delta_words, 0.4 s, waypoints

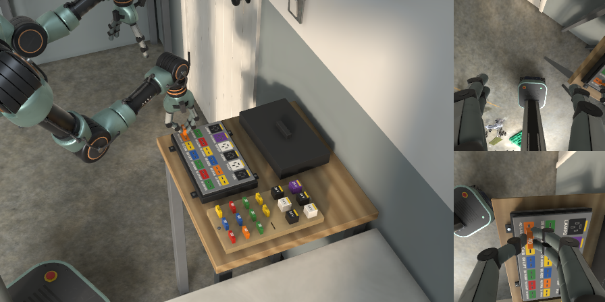R -122 1192 1280, 8 100 3, 92 -9 38, 2, tips 0 -9 144, 12 9 146, -12 9 146. L -298 1048 1512, 0 100 0, 75 0 -66, 126, tips 0 75 145, 12 -74 147, -12 -74 147. Base. Camera 1243, 1 71 70, 100 -1 0

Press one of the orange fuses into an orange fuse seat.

R right 3 down 10 away 2 tipaway 1 tipright 1 close 2t500538470i500467479m500467479 L right 0 tipaway 0 B500500500
